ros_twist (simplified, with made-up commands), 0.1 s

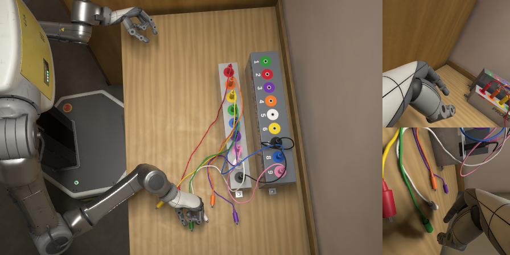R 441 -493 53, -7 -70 -71, 99 -11 0, 12, tips 15 30 134, 16 71 135, 7 47 80, -11 44 71. L 415 155 161, 54 -67 -51, -78 -63 0, 12, tips 15 -30 134, 17 -71 135, 7 -47 80, -11 -44 71. Base. Camera 443 -519 1460, 4 24 -97, 98 -18 -1

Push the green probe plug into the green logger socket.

right_twist: {linear: {x: -0.001, y: -0.002, z: -0.051}, angular: {x: -0.01, y: 0.01, z: 0.05}}
right_gripper: {position: 0.012}
right_thumb: {thumb_x: 0.000, thumb_y: 0.000, thumb_z: 0.000}
right_index: {index_x: 0.000, index_y: 0.000, index_z: 0.000}
right_middle: {middle_x: 0.000, middle_y: 0.000, middle_z: 0.000}
right_ring: {ring_x: 0.000, ring_y: 0.000, ring_z: 0.000}
left_twist: {linear: {x: 0.000, y: 0.000, z: 0.000}, angular: {x: 0.00, y: 0.00, z: 0.00}}
left_gripper: {position: 0.012}
left_thumb: {thumb_x: 0.000, thumb_y: 0.000, thumb_z: 0.000}
left_index: {index_x: 0.000, index_y: 0.000, index_z: 0.000}
left_middle: {middle_x: 0.000, middle_y: 0.000, middle_z: 0.000}
left_ring: {ring_x: 0.000, ring_y: 0.000, ring_z: 0.000}
cmd_vel: {linear: {x: 0.000, y: 0.000}, angular: {z: 0.00}}
